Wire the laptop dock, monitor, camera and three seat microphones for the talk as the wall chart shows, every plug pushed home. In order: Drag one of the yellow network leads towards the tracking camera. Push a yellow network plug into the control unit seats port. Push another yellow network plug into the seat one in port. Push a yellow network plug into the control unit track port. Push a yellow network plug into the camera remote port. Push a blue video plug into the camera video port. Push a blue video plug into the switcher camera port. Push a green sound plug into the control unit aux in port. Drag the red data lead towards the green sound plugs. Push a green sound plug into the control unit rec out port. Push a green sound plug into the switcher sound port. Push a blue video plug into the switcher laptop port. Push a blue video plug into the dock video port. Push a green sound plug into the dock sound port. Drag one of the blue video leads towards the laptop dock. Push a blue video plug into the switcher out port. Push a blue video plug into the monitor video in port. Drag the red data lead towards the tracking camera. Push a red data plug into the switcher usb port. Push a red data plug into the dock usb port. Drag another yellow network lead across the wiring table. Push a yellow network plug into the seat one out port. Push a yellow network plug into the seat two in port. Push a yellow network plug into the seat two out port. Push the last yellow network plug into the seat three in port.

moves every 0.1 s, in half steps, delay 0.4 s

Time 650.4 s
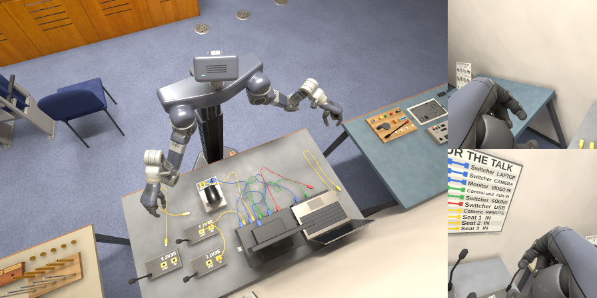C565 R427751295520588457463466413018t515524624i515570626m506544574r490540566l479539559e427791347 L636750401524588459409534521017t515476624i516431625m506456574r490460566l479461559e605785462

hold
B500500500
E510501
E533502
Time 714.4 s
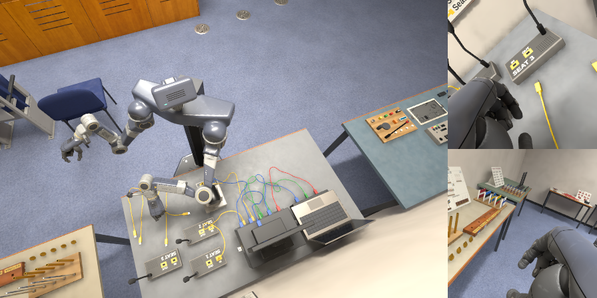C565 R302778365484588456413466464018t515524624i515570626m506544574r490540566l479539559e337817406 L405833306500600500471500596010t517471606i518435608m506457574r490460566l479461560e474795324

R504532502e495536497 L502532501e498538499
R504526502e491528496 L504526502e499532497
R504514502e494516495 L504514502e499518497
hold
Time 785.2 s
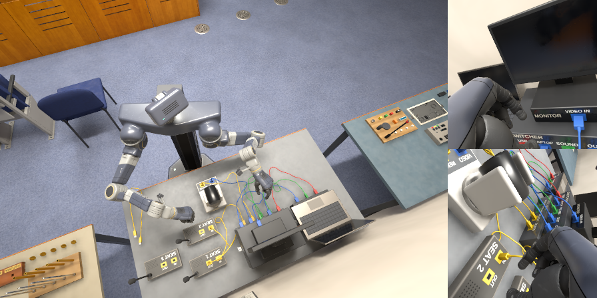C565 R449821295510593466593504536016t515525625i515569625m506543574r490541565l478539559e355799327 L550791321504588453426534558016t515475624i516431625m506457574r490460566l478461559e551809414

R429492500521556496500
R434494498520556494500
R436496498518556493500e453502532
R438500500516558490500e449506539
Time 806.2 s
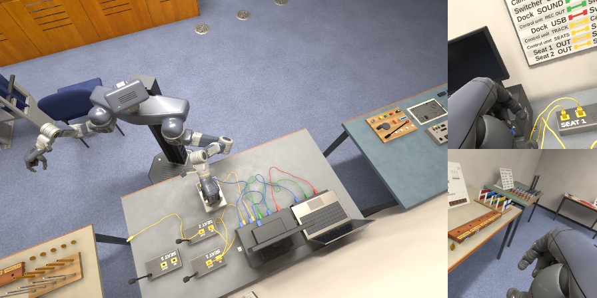C565 R244791360488588455417466455015t515526625i515568626m507543574r490540566l478539560e261820437 L474791313493588453442534574016t515475624i516431625m506457574r490460566l478461559e498809402

B497489492
hold
hold
hold
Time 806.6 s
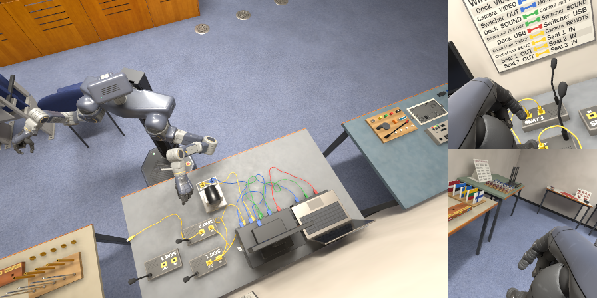C565 R219791385484588456413466464015t515526625i515568626m507543574r490540566l478539560e244820458 L444790315489588454449535579016t515475624i516431625m506457574r490460566l478461559e476809401

hold
hold
hold
hold
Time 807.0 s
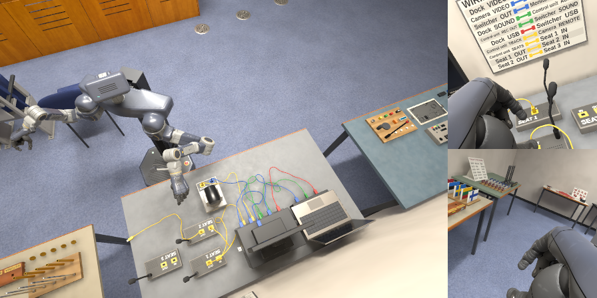C565 R218791387483588456413466464015t515526625i515568626m507543574r490540566l478539560e241820461 L441791314487588455450534580016t515475624i516431625m506457574r490460566l478461559e473809401

hold
L484498492502498505500i499500500
L462496482503496512500t500495499i500505499m500500499r500500499l501500499
L438512471505496518500t500500501i500501500m501500500r500500501l501500500
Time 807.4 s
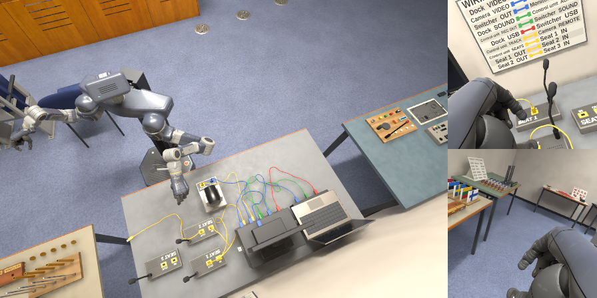C565 R217791388483588456413466465015t515526625i515568626m507543574r490540566l478539560e241820462 L440791315488588454450534580016t515475624i516431625m506457574r490460566l478461559e473809401

L424530465505494518500t501493499i501507499m500500499r500500499l500500499
L415544460505492518500t500502501i500498501m500499501r500500501l500500501e472504432
L411552459504494520500e466510436
L411558459504496520500i499497501
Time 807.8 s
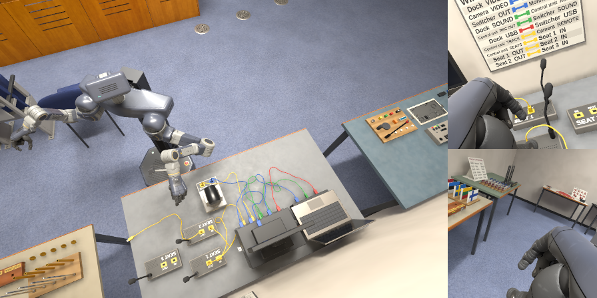C565 R217791388483588456413466465015t515526625i515568626m507543574r490540566l478539560e241820462 L436791313484588455448531579015t515475624i515431625m506457574r490460566l479461559e473808396

L414560462503496517500
L416562463504496515500
L417566461504498515500e453530458
L418568462502500514500e453530467
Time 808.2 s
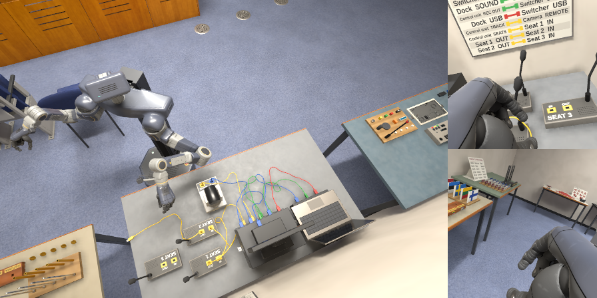C565 R217791388483588456413466465015t515526625i515568626m507543574r490540566l478539560e241820462 L418800304474587458441520578014t515473624i516432625m506456574r490460566l479461560e467809382

L419570465500500513500e455532474
L423574466500502513500
L427578466500504513500
L434584467499504511500e458538496
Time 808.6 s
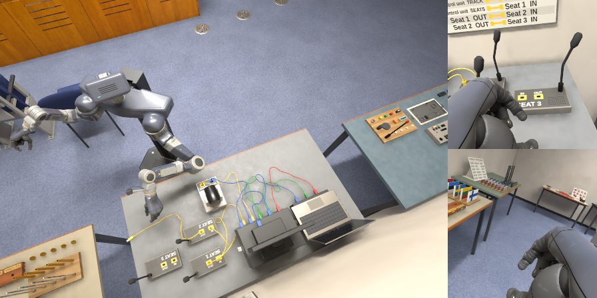C565 R217791388483588456413466465015t515526625i515568626m507543574r490540566l478539560e241821462 L399814295465585460437510577016t515475625i515432626m506456574r490460566l479461560e457815371

L439588470500506509500e463534498
L451590473499506506500e468532503
L462586478498504504500e471530506
L474570484e477522507
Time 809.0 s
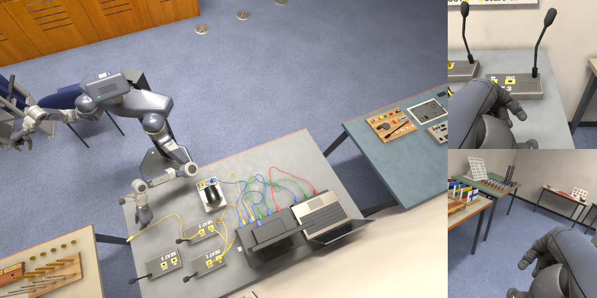C565 R217791388483588456413466465015t515526625i515568626m507543574r490540566l478539560e241821462 L381830287456581462437503578016t515475625i515432626m506456574r490460566l479461560e446823367

L485550491e483514503
L495524496
hold
hold
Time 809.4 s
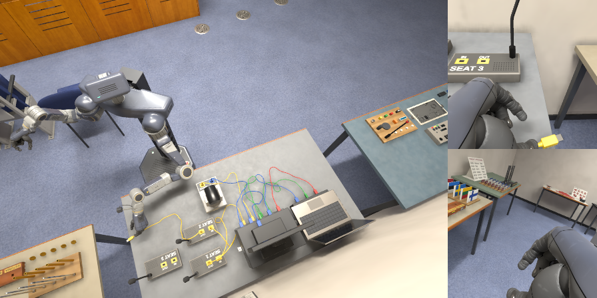C565 R217791388483588456413466465015t515526625i515568626m507543574r490540566l478539560e241820462 L369849281451579463440500580016t515475625i515432626m506456574r490460566l479461560e439830367

hold
hold
L504498500
L507498499
hold
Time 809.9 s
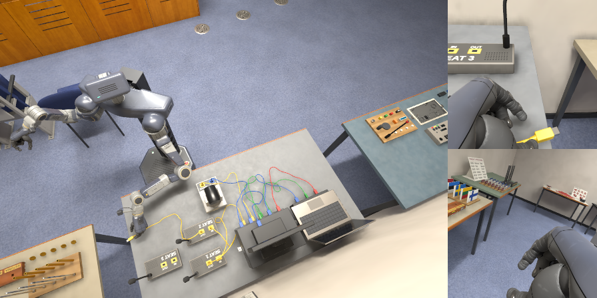C565 R217791388483588456413466465015t515526625i515568626m507543574r490540566l478539560e241821462 L367856279450579463440500580016t515475625i515432626m506456574r490460566l479461560e437832368

hold
L499502502
L489518495
L479534488
L477536487
L481530489
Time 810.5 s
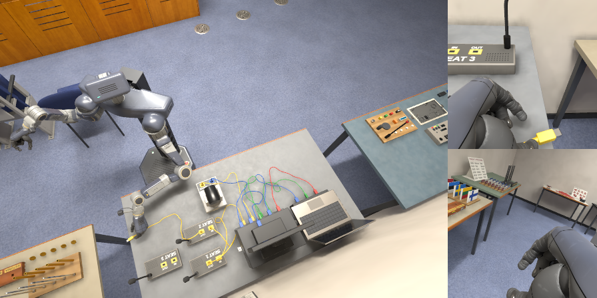C565 R217791388483588456413466465015t515526625i515568626m507543574r490540566l478539560e241821462 L368856279450579463440500580016t515475625i515432626m506456574r490460566l479461560e437832368

L486524491
L492518494
L495510497
hold
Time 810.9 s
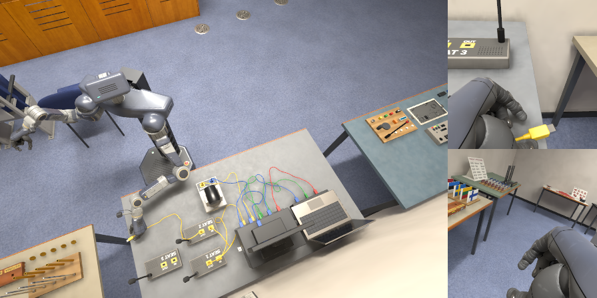C565 R217791388483588456413466465015t515526625i515568626m507543574r490540566l478539560e241821462 L364862277451579463440500580016t515475625i515432626m506456574r490460566l479461560e434833367

hold
hold
Lt500494500i500507500
hold
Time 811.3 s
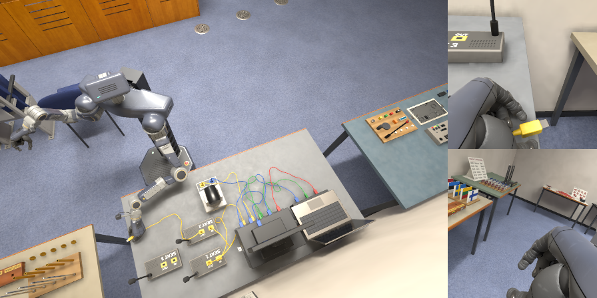C565 R217791388483588456413466465015t515526625i515568626m507543574r490540566l478539560e241821462 L361866275450579463440500580016t515475625i515432626m506456574r490460566l479461560e431834366

Lt500494500i501507500
Lt500495500i501507500
Lt500495500i501507500
Lt500499499i500503499
Lt500491497i501509496m500500499r500500499l500500499
Lt501484494i502516493m500500497r500500497l501500497
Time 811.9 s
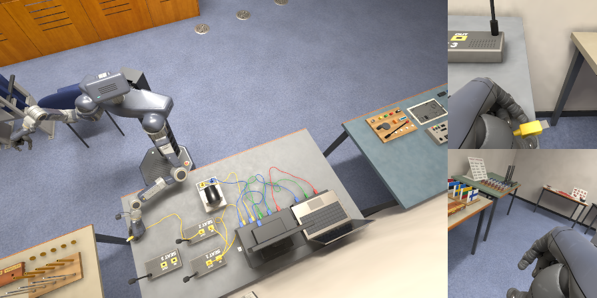C565 R217791388483588456413466465015t515526625i515568626m507543574r490540566l478539560e241821462 L361866275450579463440500580007t515469625i515438626m506456574r490460566l479461560e431834366

L502498501t501487496i502511496
Lt501490497i502509497m500500497r500500497l501499497
Lm500500497r500500497l501500497
Li501509497m500500497r500500497
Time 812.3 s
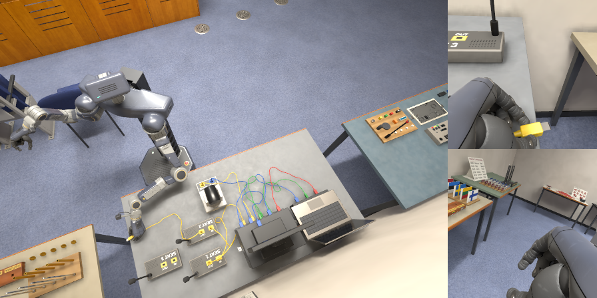C565 R217791388483588456413466465015t515526625i515568626m507543574r490540566l478539560e241821462 L361866275451579463440500580005t515468625i516441626m506456574r490460566l479461560e431834366

Lm500500497r500500497l500500498
hold
Lm500500497r500500497l500500498
L504484500502500496500e504484486
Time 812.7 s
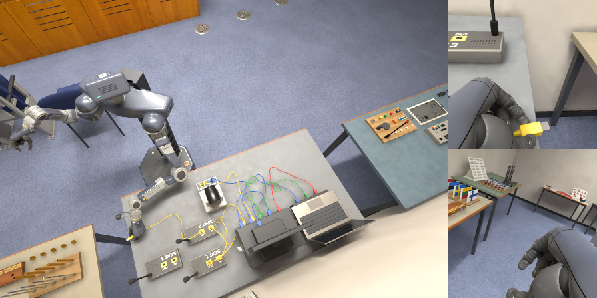C565 R217791388483588456413466465015t515526625i515568626m507543574r490540566l478539560e241821462 L361866275451579463440500580004t515467624i516441625m506456571r490460562l479461556e431834366

L512458499507500490500m500500497r500499498l500499498e507468470
L521428499513504482500e511448457
L531404499517512473500m500500497r499499499e513428449
L539394496520522465500t501490497i502510497r499499499l500499499e515412448
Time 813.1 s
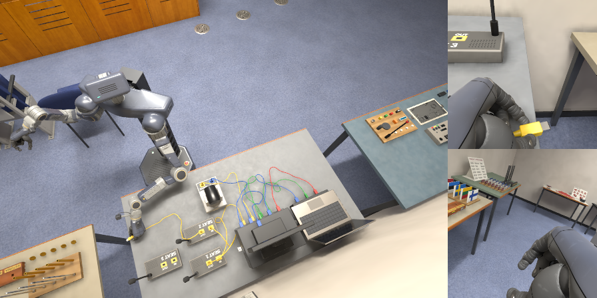C565 R217791388483588456413466465015t515526625i515568626m507543574r490540566l478539560e241821462 L361866275451579463440500580004t515468624i516441625m506455568r490460559l479461554e431834366

L542400495522530462500t501487496i502512496e516406452
L545412494520536461500t501490497i502510497r500499499l500499499e513412462
L544424492517540459500t501491498i501509497r500499499e511418472
L543436489514542460500e506428478
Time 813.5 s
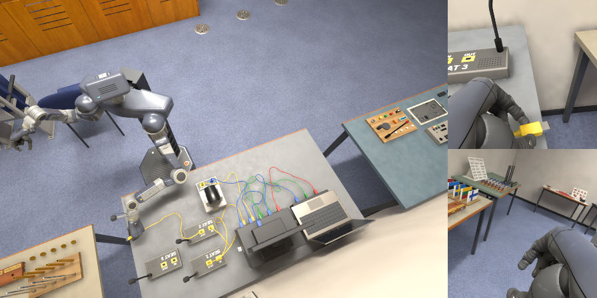C565 R217791388483588456413466465015t515526625i515568626m507543574r490540566l478539560e241820462 L366853275461587472443501582004t515468624i516441625m506455564r490459557l479460552e433823358

L539446487512542459500r500499499e501434483
L538454485509542458500e498440486
L537460482506544459500
L537466482503544460500t501488496i502511496
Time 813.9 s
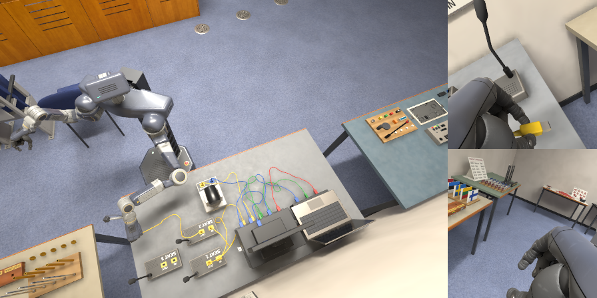C565 R217791388483588456413466465015t515526625i515568626m507543574r490540566l478539560e242821462 L376834274484598492467502594004t515467624i516441626m506455563r490458556l478459551e436804350

L537472482499544460500t501490497i502510497
L538476480496546461500t501487496i502512496
L539482478493546464500t501486495i502514495
L541486477490546464500t501484495i502517494e525484512
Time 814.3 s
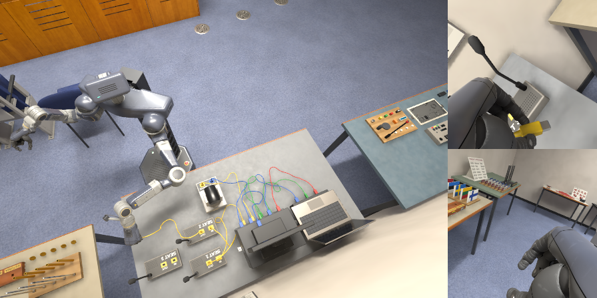C565 R217791388483588456413466465015t515526625i515568626m507543574r490540566l478539560e242821462 L385823270514599500498500600004t515468624i516441625m506455563r490457556l478459551e437791347

L542492476487546465500t502482494i503518493e530490516
L543498474484548468500t502480493i504520492e539506525
L546504473480548473500e544514529
L552514473476548476500
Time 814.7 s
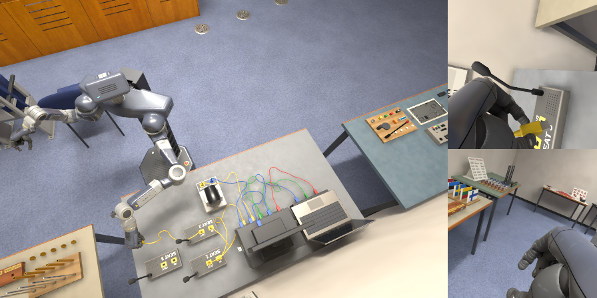C565 R217791388483588456413466465015t515526625i515568626m507543574r490540566l478539560e242821462 L394818265540591489532498595003t516467624i516441625m506455563r490457556l478459551e439786347

L557526472474550479500
L559544472478548485500
L560560475485540493500
L559568477490534498500t505481493i500521491
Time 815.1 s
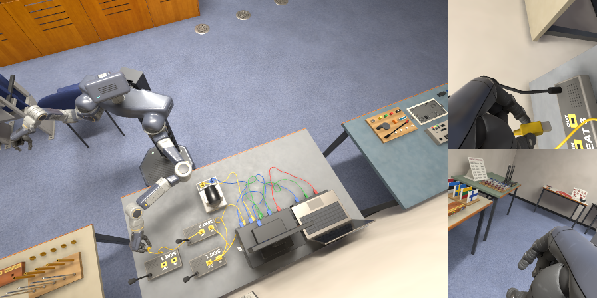C565 R217791388483588456413466465015t515526625i515568626m507543574r490540566l478539560e241821462 L404817258552577462562497578003t515466624i519441626m506455563r490457556l478459551e448786353

L556578480494528499500t505483494i499519492
L552584482496522500500t505489497i497513495m500499499l500499500
L541576488497516501500t505492498i495510496
L528558493i500509497
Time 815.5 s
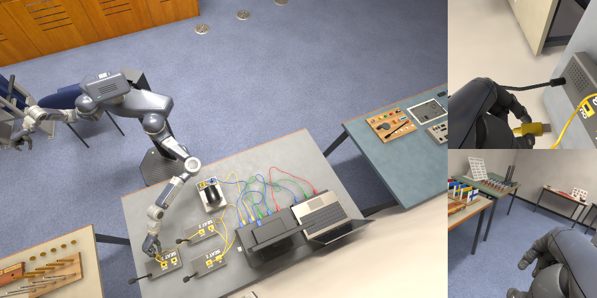C565 R217791388483588456413466465015t515526625i515568626m507543574r490540566l478539560e241821462 L416826251542563435584499554002t514466624i520441626m506455563r490457556l478459551e458795362

L512532497501504498500t500490497i500508497e488518497
Le495500496
hold
hold
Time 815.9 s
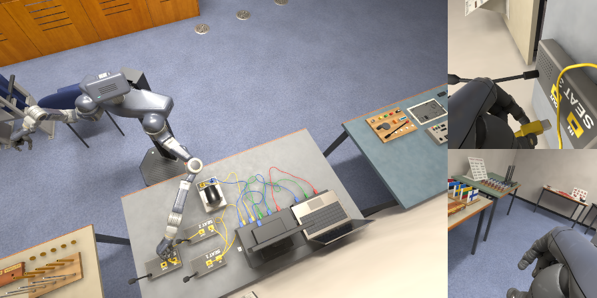C565 R217791388483588456413466465015t515526625i515568626m507543574r490540566l478539560e241821462 L427843246531561427592501539004t518468624i516442625m506455562r490457556l478458551e457807366

L501498503
Lt499491497m500500501
L501500503499502497500
L501504503499504493500
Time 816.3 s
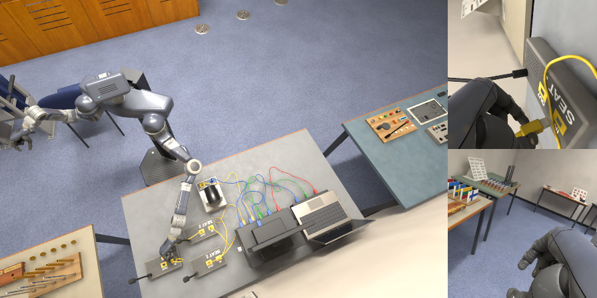C565 R217791388483588456413466465015t515526625i515568626m507543574r490540566l478539560e241820462 L428847246530562427593500538004t518467624i516441625m506455562r490457556l478458551e455809366

L499508502498506490500
L499510502497506488500
L499508502499506488500t498491498i501510497
L498506504498506490500
